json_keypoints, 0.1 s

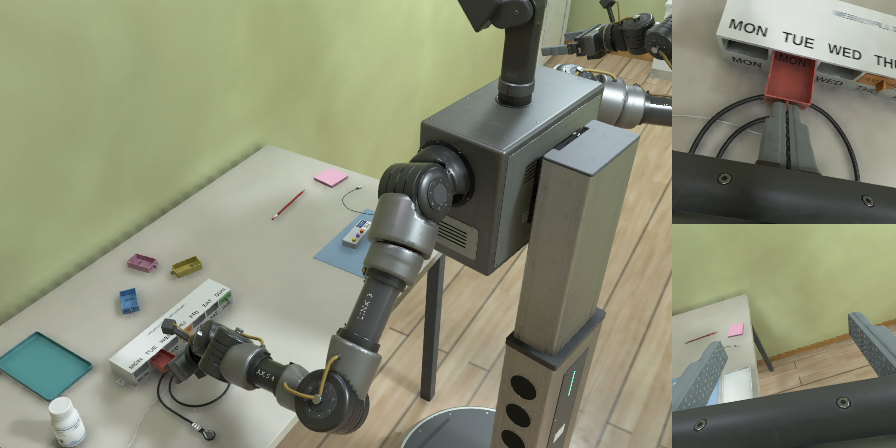R 244 -534 469, 94 3 -34, 4 -100 1, 110. L 444 588 38, 69 13 -71, 18 -98 0, 1. Base. Camera -536 1052 1136, 58 -57 -59, -72 -70 -3
{"right": {"points": [131.3, -537.0, 509.7, 242.0, -468.6, 468.6, 246.6, -598.5, 470.2]}, "left": {"points": [361.6, 572.4, 123.1, 446.2, 577.4, 37.5, 442.6, 597.9, 37.6]}, "base": [0.0, 0.0, 0.000]}

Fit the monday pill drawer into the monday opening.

{"right": {"points": [131.3, -537.3, 509.7, 241.9, -468.8, 468.6, 246.5, -598.7, 470.1]}, "left": {"points": [332.5, 567.7, 122.9, 417.2, 573.0, 37.5, 413.6, 592.9, 37.6]}, "base": [0.2, 0.0, 0.000]}
